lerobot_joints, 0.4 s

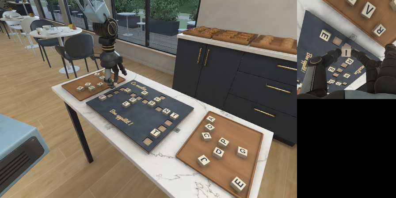R joints -13 38 -12 114 15 30 -20, 660 30 81, 1 0 -100, 98 18 1, 27, tips 0 -27 176, 30 115 165, 0 23 178, -30 112 167. Torso joints 547. Camera 58 -404 485, 76 29 -58, 36 -93 1
{"j1.pos": -12.9, "j2.pos": 37.9, "j3.pos": -12.4, "j4.pos": 113.5, "j5.pos": 15.0, "j6.pos": 29.8, "j7.pos": -20.1, "grip.pos": 17, "thumb_x.pos": 0.0, "thumb_y.pos": -27.0, "thumb_z.pos": 175.7, "index_x.pos": 30.3, "index_y.pos": 115.2, "index_z.pos": 164.7, "middle_x.pos": 0.0, "middle_y.pos": 22.9, "middle_z.pos": 178.3, "ring_x.pos": -30.3, "ring_y.pos": 112.4, "ring_z.pos": 167.1, "t1.pos": 546.8}

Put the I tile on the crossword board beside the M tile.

{"j1.pos": 2.5, "j2.pos": 38.0, "j3.pos": -3.9, "j4.pos": 113.3, "j5.pos": 4.4, "j6.pos": 28.5, "j7.pos": -54.3, "grip.pos": 8, "thumb_x.pos": 0.0, "thumb_y.pos": -24.9, "thumb_z.pos": 175.4, "index_x.pos": 30.3, "index_y.pos": 115.3, "index_z.pos": 164.6, "middle_x.pos": 0.0, "middle_y.pos": 18.8, "middle_z.pos": 177.3, "ring_x.pos": -30.3, "ring_y.pos": 118.0, "ring_z.pos": 162.3, "t1.pos": 546.4}
